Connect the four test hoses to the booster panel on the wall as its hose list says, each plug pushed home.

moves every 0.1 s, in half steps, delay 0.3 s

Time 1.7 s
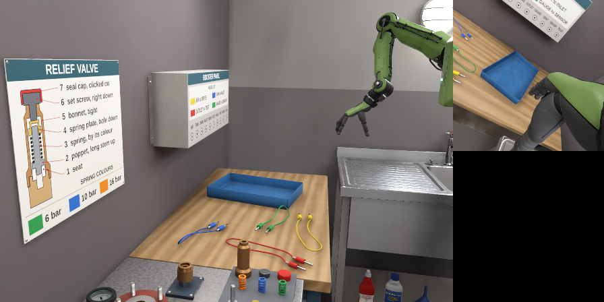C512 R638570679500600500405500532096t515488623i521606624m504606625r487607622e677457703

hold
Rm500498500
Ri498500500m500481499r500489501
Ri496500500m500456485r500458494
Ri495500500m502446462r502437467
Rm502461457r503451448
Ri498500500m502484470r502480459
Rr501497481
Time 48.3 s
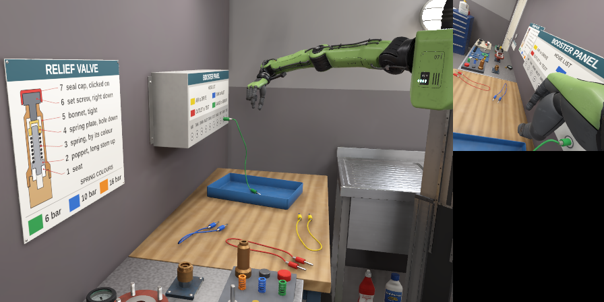C512 R535544697495596472435476428017t515525624i515569626m506544574r490540566e602492682

R500542500e500542500
R499548499e501544501
R501552499e501548501
R501550499e501548501
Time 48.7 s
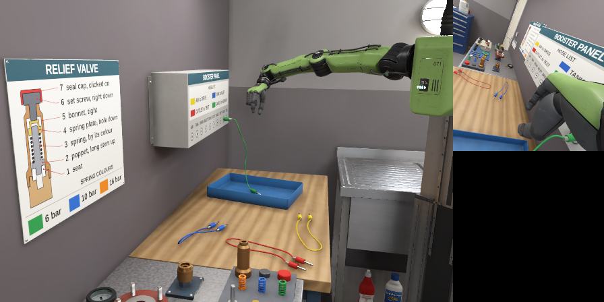C512 R535550697495596472435476428017t515525624i515569626m506544574r490540566e602498682

R500548500e501546501
R500544500e500546500
R500544500e500546500
R500544500e500546500
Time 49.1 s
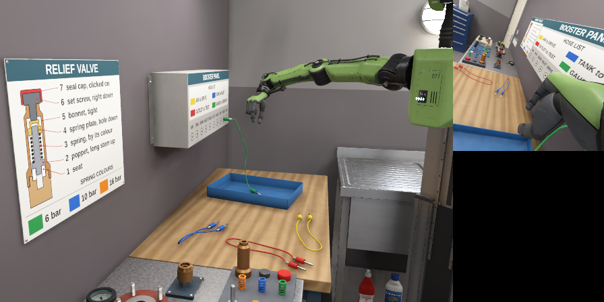C512 R535561697495596473435476428017t515525624i515569626m506544574r490540566e602507682

R499546499e500546500
R500546500e500546500
R500546500e500546500
R500546500e501546501
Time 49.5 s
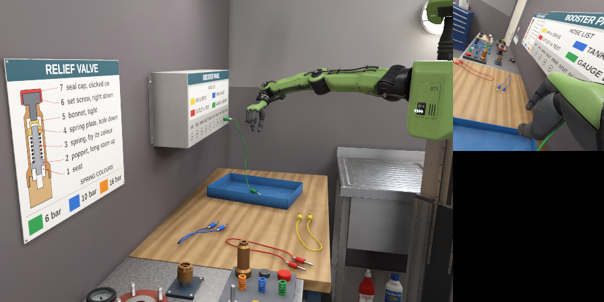C512 R535570697495596473435476428017t515525624i515569626m506544574r490540566e602517682

R501548499e501546501
R501546499e501544501
R500542500e500544500
R500544500e500546500
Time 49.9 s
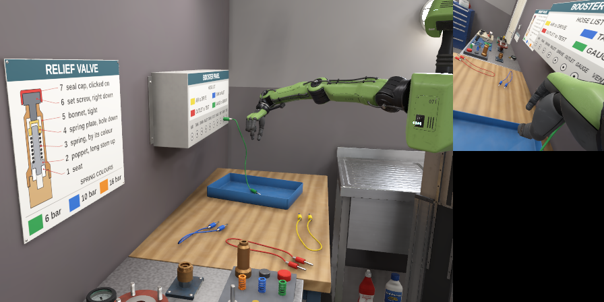C512 R535580697495596473435476428017t515525624i515569626m506544574r490540566e602527682

R500542500e500546500
R500544500e500546500
R499546499e500546500
R500548497e501548501
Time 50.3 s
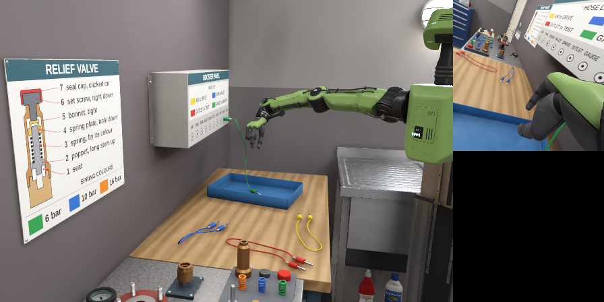C512 R535590697495596473435476428017t515525624i515569626m506544574r490540566e602536682

R500544500e500546500
R500546500e501546501
R500546500e501546501
R500546500e501546501
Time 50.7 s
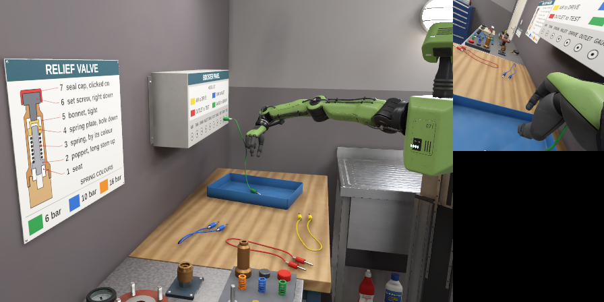C512 R535599697495596473435476428017t515525624i515569626m506544574r490540566e602546682

R500546500e501548501
R500548500e500548500
R500546500e500548500
R500546500e500548500
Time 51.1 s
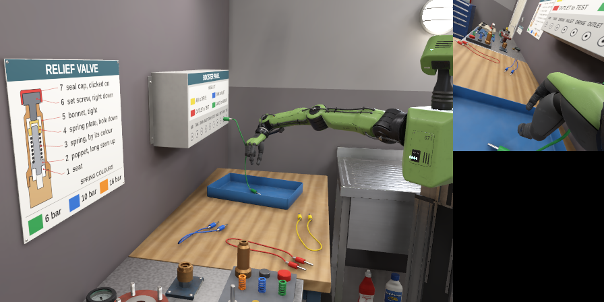C512 R535609697494596473435476428017t515525624i515569626m506544574r490540566e602555682

R500546500e500548500
R501546499e500548500
R501546499e500546500
R500542500e500544500
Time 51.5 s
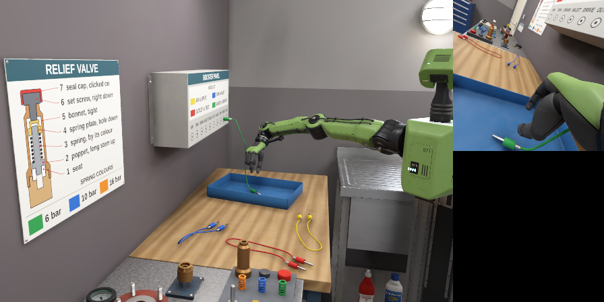C512 R535619697495596473435476428017t515525624i515569626m506544574r490540566e602565682

R500534500e499542499
R500526500e499534499
R501518499e499524499
R501510499e500514500
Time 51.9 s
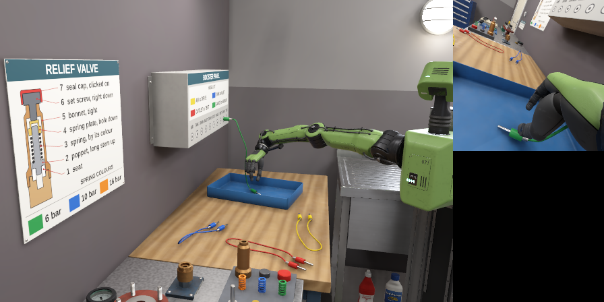C512 R535628697495596473435476428017t515525624i515569626m506544574r490540566e602575682

hold
hold
hold
hold
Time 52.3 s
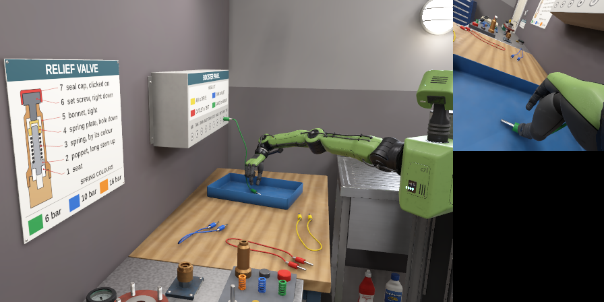C512 R535632697495596472435476428017t515525624i515569626m506544574r490540566e602580682

R500502497
hold
R501502499
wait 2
B500500496
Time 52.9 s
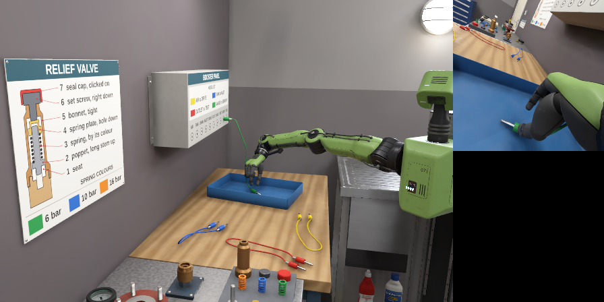C512 R535633697495596472435476428017t515525624i515569626m506544574r490540566e602580682

B500500486
R500500500 B500500477
R501500501 B500500478
R500500500499498501500
R500500497e500502500
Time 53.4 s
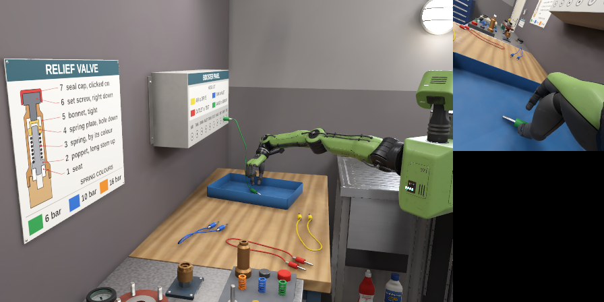C512 R538633700494596473433476430017t515525624i515569626m506544574r490540566e603580683

Re501494501
hold
hold
hold
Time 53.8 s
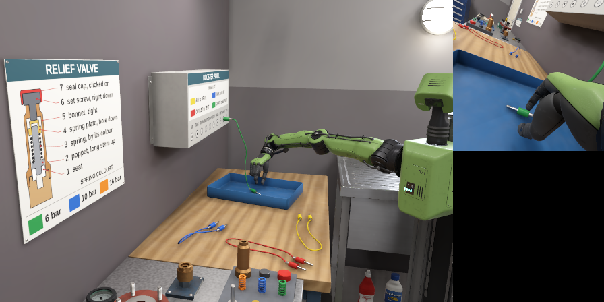C512 R541632705493596472432475431017t515525624i515569626m506544574r490540566e607582686

hold
hold
hold
hold
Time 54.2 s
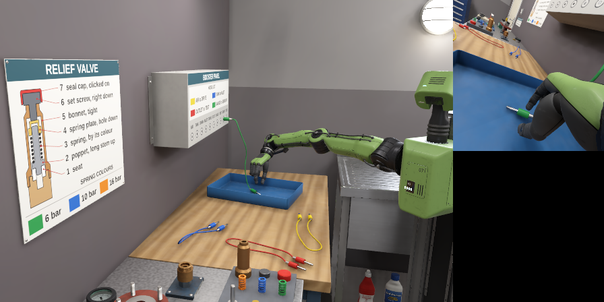C512 R541633704493596472432475431017t515525624i515569626m506544574r490540566e607581686

R488492484497496503500
R477486469498492506500
R474492463499490507500
R479506466499492507500
R487508478
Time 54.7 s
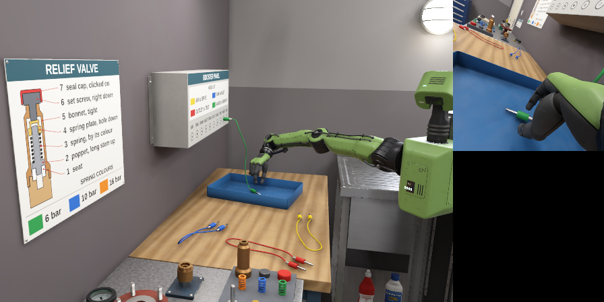C512 R540632702492595471433474430017t515525624i515569626m506544574r490540566e607580686

hold
R500500500
hold
R500500500
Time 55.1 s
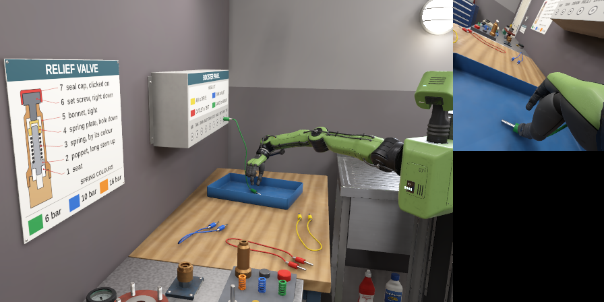C512 R536632697490595471438471428017t515525624i515569626m506544574r490540566e606579686

R496498502505502494500
R492498501509506487500
R487500499516508479500
R484506500520510475500
R484514500524510473500
R486524498524510473500
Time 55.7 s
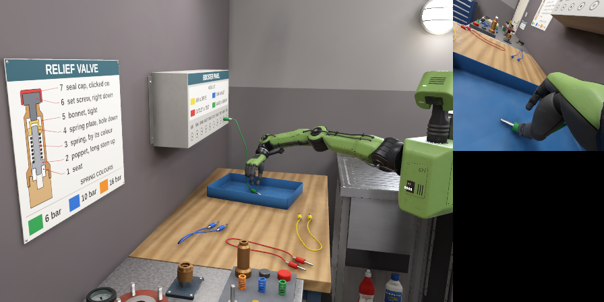C512 R535632697493596474435476428017t515525624i515569626m506544574r490540566e605578685

R490530499523508477500
R494530500519506482500
R499526501515504486500
R500520500509502490500
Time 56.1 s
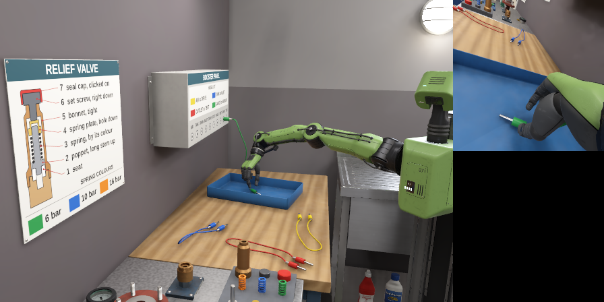C512 R533635698511599488428500431017t515525624i515569626m506544574r490540566e598573680

R501510499505502494500
R500504500
hold
Ri499500499
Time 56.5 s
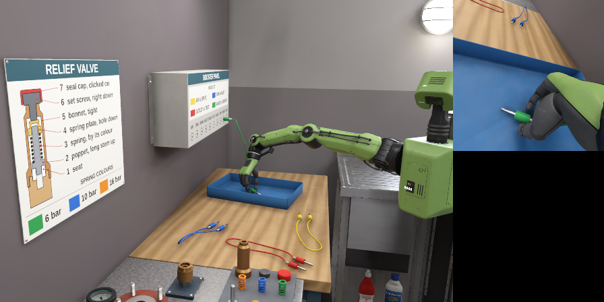C512 R533641698521598498426515434017t515525624i515569626m506544574r490540566e594573676

hold
hold
Rt500504500i500497500
R500502500t500505500
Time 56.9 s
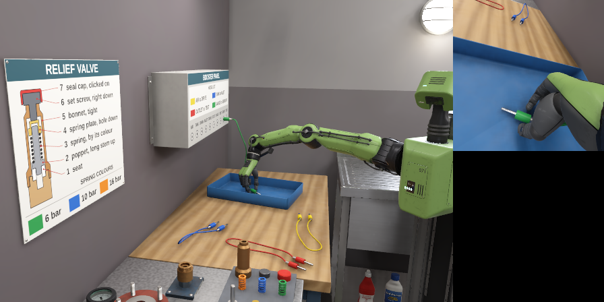C512 R533641698522598499426516435016t515525624i515569625m506544574r490540566e594573676

Rt500505500
Rt500505500i500497500
Rt500504500i500497500
Rt500504500i500497500
Rt500504500i500497500
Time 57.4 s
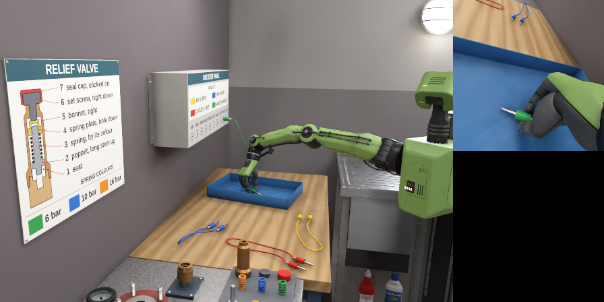C512 R533641698522598499426516435011t515529624i515566625m506544574r490540566e594573676

Rt499504500i500496500
Rt500501500i499500500
Rt501506498i501495499m500500499r500500499
R500502500t501511496i501490497m500500497r500500497
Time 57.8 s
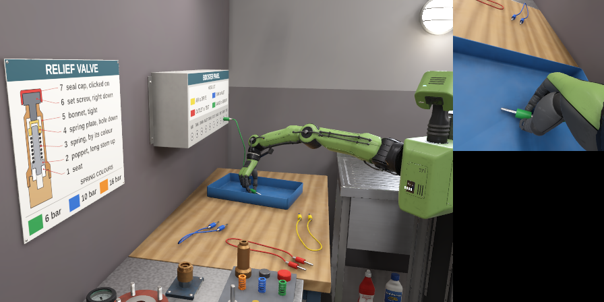C512 R533641698522598499426516435005t515534625i515563625m506544574r490540566e594573676

Rt501514495i502487496
R500500500499500501500t501512496m500500497r500500497
R500490503495498509500t501513496i502486496m500500497r500500497
R498478506490498515500m500500497r500500497
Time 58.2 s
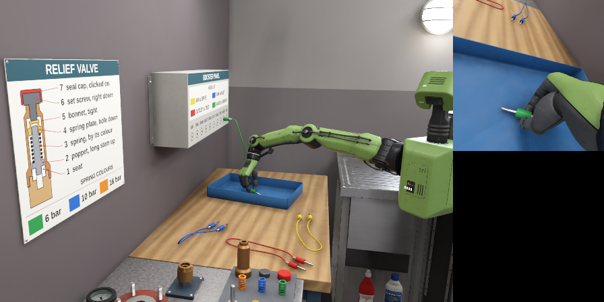C512 R533641698522598499426516435002t516536624i515562625m506544573r490540565e594573676

R500468503486496519500m500500497r500500497
R506464500481494521500
R512460495477490520500i502487495m500500497r500501497
R521456494477488517500
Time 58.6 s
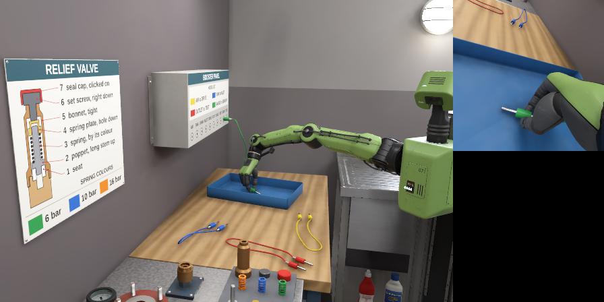C512 R532639699517599496426510434002t516536624i515562625m506544569r490540561e596573678

R528450501478486513500m500500497
R536448508481488510500m500500497r500501499
R536454511485490505500
R533464508490492502500
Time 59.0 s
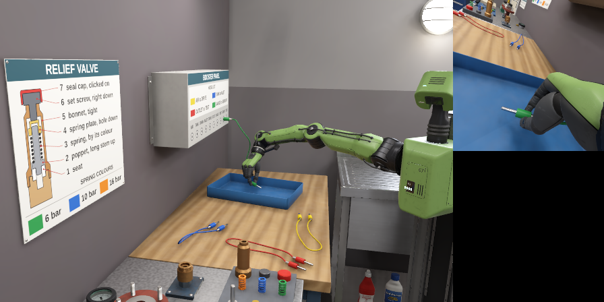C512 R534631698504598482430489429002t515536624i515561625m506544566r490541557e601574682

R520478504494494500500m500501499r500501499
hold
hold
hold
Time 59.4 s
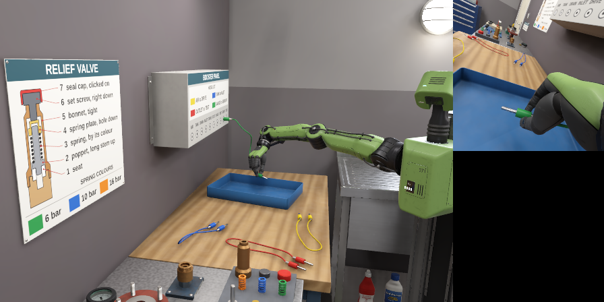C512 R541622699501596471437478426002t515536624i515561625m506544563r490542557e603575683

hold
R501498499
R500492500e499492499
R500484500e499484499
R499474499e500474500
R501468499e500466500
